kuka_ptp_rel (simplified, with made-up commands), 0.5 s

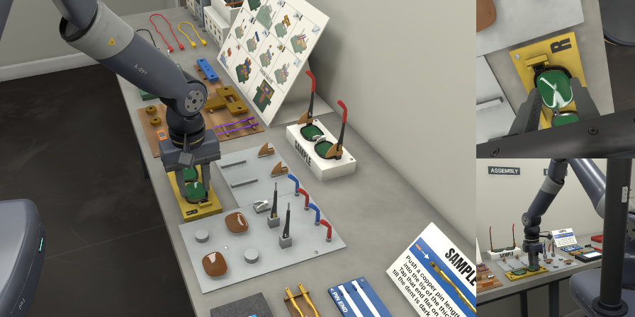R joints -31 50 90 -1 40 -72, 447 234 29, 0 -1 -100, -97 -24 0, 39. Torso joints 521. Base. Camera 482 -470 657, 6 78 -62, 99 -11 -3

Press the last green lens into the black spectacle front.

PTP_REL {A1 0.00, A2 -0.23, A3 0.20, A4 -0.03, A5 -0.15, A6 0.02}
GRIP(53.9)
